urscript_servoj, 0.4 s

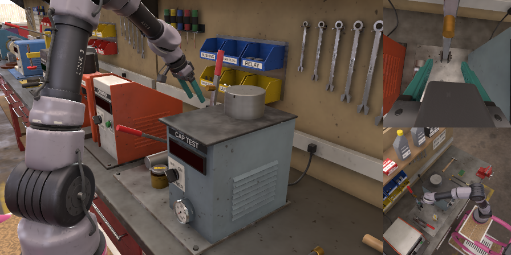R joints -36 18 -5 102 -35 41 38, 793 186 1221, 51 0 -86, 1 -100 0, 60. Camera 123 -709 1542, 55 75 -37, 81 -59 -1
servoj([-0.6301, 0.3189, -0.0878, 1.7811, -0.6130, 0.7146, 0.6589])
rq_move(64)

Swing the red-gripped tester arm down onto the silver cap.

servoj([-0.6815, 0.3304, -0.1749, 1.6419, -0.7617, 0.6517, 0.7719])
